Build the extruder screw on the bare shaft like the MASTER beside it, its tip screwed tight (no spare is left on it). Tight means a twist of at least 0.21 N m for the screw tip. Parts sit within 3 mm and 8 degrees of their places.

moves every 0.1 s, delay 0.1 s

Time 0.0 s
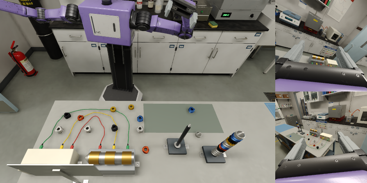C550 R314577435561507421422491439094e325617535 L541558385476507403407469521094e585618483

hold
B504500502
B515500509
B530500517
B544501525
R500503491 L500503492 B554502531
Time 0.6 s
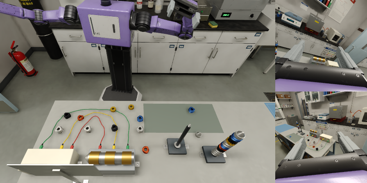C550 R316576424563507423423490436094e323617526 L544557381479506402407469518094e585618480

B560502534
B561502532
B557502530
B549501528
B538501521
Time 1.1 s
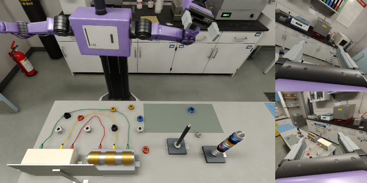C550 R324577375572507431432491427094e319617480 L556558360491507401405469506094e584618466

L500499503 B524500513
R499498506 B510500505
hold
hold
hold
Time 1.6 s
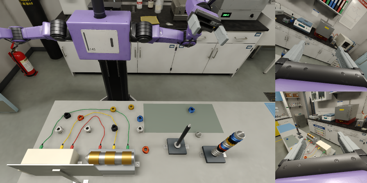C550 R327577363574507434434491425094e318617463 L559558355494507400405469503094e584618460

hold
hold
hold
hold
L490505498501502499500
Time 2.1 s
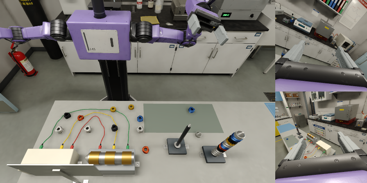C550 R327577363574507434434491425094e318617464 L559558355494507400405469503094e584618460

L480513493502505498496
L464524488504508496500
L452531485505511494497
L443536484505513493500
L440538484505514493497
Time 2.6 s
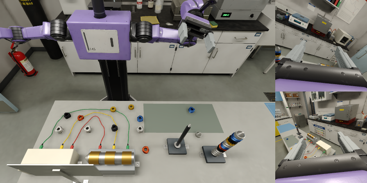C550 R327577363574507434434491425094e318617464 L548565351486512402404473511088e584617459

L439540484505515493500
L439541485506515493500
L439541486506515493500
L439541487506514493495
L439542489505514493500
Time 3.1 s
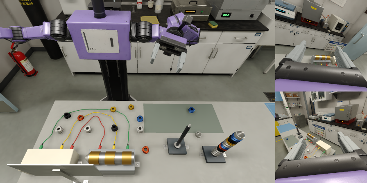C550 R327577363574507433434491425094e318617464 L524581345468521408406481528080e585612454

L439542491505513493500
L439543492504513493500
L440542493504513493495
L440543495504513493500
L440543496504513494500
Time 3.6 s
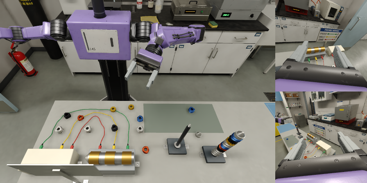C550 R327577363574507433434491425094e318617464 L500598340455531416411487543075e585601443

L440544497504512494500
L440544498503512494496e480478452
L441544499503512494500
L440544501503512494500
L441544501503511494500
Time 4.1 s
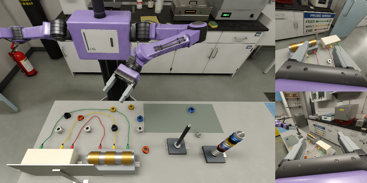C550 R327577363574507433434491425094e318617464 L476616339445539427418492557071e579590425

L441543502503511494495
L441543502503510494500
L441543503502510494500
L441544503502510495500
L441543503502510495496
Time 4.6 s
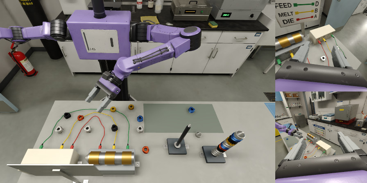C550 R327577363574507433434491425094e318617464 L452633339438548437427496568066e564587404

L442543502502510495500
L442543502502510495497
L442544502502510495500
L442543502502510495500
L442543502502510495500
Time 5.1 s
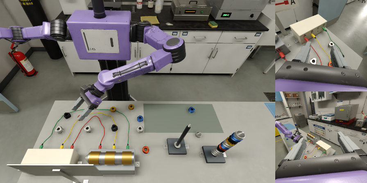C550 R327577363574507433434491425094e318617463 L429651340434554448437498578059e544592388

L443543502502510495496
L443543501502509495500
L445541501502509495500
L453534500501508496500
L464526500501506497500
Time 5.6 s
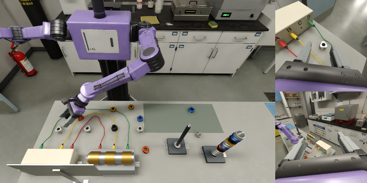C550 R327577363574507433434491425094e318617463 L406669340432561459449500586055e520599380

L478515499
hold
hold
hold
hold
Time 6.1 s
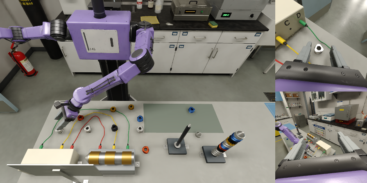C550 R327577363574507434434491425094e318617463 L398674340431562463452500588055e508601380

hold
L498507498
L496514496
L494522494
L492524493
L493524494
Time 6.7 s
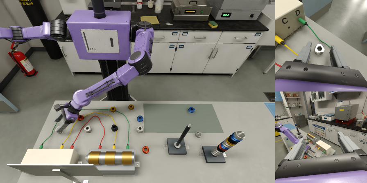C550 R327577363574507434434491425094e318617463 L397679338431562463452500588055e506604380

L494522496
L495520497
L496518498
hold
hold
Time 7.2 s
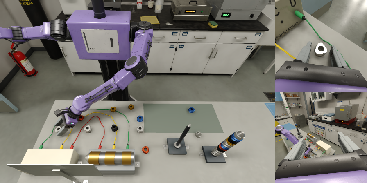C550 R327577363574507434434491425094e318617463 L395687337431562463452500588055e502611381

L500502500
L500501500500500500460
L500500500500500500460
L500500500500500500460
L500500500500500500490
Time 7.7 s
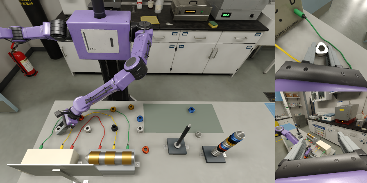C550 R327577363574507434434491425094e318617463 L394688337431562463452500588032e501613381

L500500500500500500490
L500500500500500500490
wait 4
L501489500
L503478500
L512464498500497500500
L525458497500494500500
L541459495500490500500
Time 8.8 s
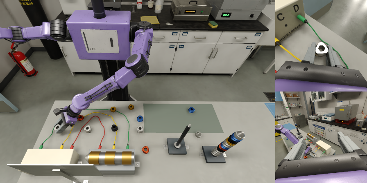C550 R327577363574507434434491425094e318617463 L396681336432562461451500587033e503608381

L554464494500487500500
L563469493500485499500
L567472493500483499500
L569474493500483499500
L569474494500483500500
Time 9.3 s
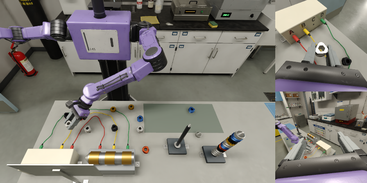C550 R327577363574507434434491425094e318617463 L419668334441563449435501576033e523599381

L570474494500483500500
L570475494500482500500
L571476494500482500500e547479524
L570476494500482500500e546481527
L570475494500483500500
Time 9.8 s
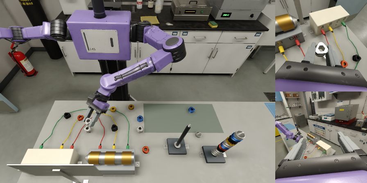C550 R327577363574507434434491425094e318617463 L446658332455563437419501559033e544591388

L571476495500483500500
L571476495500483500500
L572476495500482500500
L571476495500482500500
L571476496500482500500
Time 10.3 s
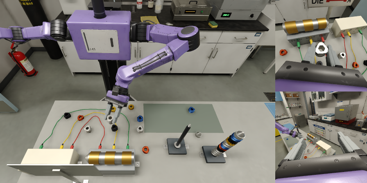C550 R327577363574507434434491425094e318617463 L475648331470563428408500538033e561586402

L571476496500482500500
L572476496500482500500
L572476496500482500500
L572476496500482500500
L572476497500482500500
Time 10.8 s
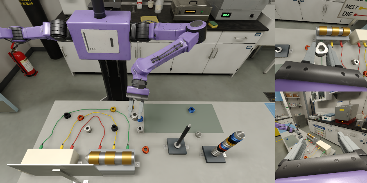C550 R327577363574507434434491425094e318617463 L503639330488563423401500515033e575587419

L572475497500482500500
L572476497500482500500
L572476497500482500500
L572477497500482500500
L569477498499483500500
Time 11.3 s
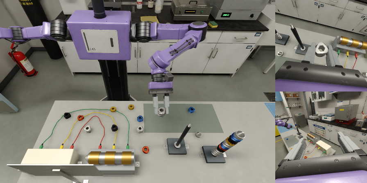C550 R327577363574507434434491425094e318617463 L531629329507563422400500491033e582594434

L559480499499486499500
L546485499500489499500
L529491499500493500500
L515495499500496500500
hold
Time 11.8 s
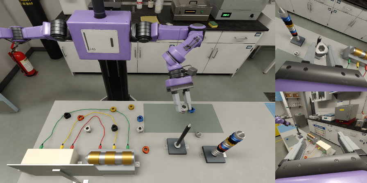C550 R327577363574507434434491425094e318617463 L551623329519562424403500475033e584600441

hold
hold
hold
L502499490
L505499479
L508499467
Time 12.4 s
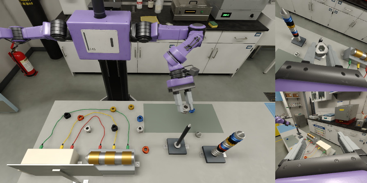C550 R327577363574507434434491425094e318617463 L552622327520562424403500475033e584600441

L510500462
L508505467
L506512477
L503517488499499500500
L502520495
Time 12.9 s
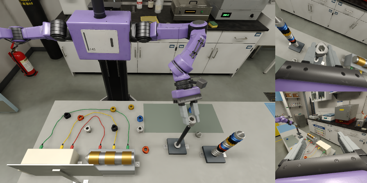C550 R327577363574507433434491425094e318617463 L555625315520562425403500474033e581592432

L501522499
L500526500
L500535500
L500546500
L500554501
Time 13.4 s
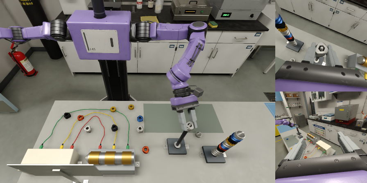C550 R327577363574507434434491425094e318617463 L555635314521562424404500473033e581593431

L500558501
L500559501
L500560501
L500560501
L500559501
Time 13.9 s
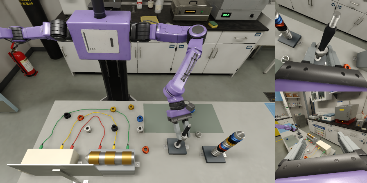C550 R327577363574507434434491425094e318617463 L555659314521562424404500474033e580597427

L500555501
L500547501
L500535501
L500523501500500500521
L500513501
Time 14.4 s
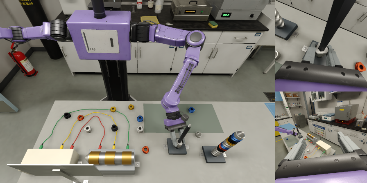C550 R327577363574507434434491425094e318617463 L555678314521562424404500474033e578600420

hold
hold
L500500500
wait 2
L497497510
L493495521
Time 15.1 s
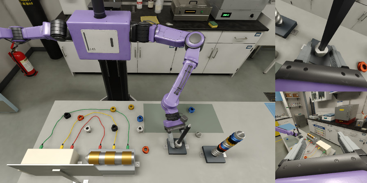C550 R327577363574507434434491425094e318617463 L555681314521562424404500474054e577601419

L482493532500502500500
L469491537500504500500
L453491531500507500500
L440493524500508500500
L432494516500510500500e491498481
